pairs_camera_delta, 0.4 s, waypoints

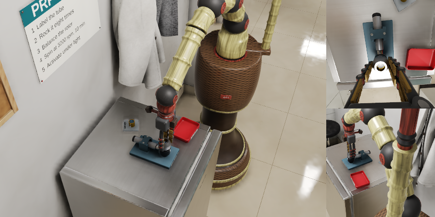R 8 149 1607, -2 71 70, 46 -62 64, 50. Base. Camera 1336, 2 -71 -70

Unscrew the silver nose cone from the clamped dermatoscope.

position x=+2 y=-4 z=-3 rotation rx=+0.6 ry=-18.8 rz=-18.9 grip=-10 | base forward=+0 left=+0 turn_left=+0.0
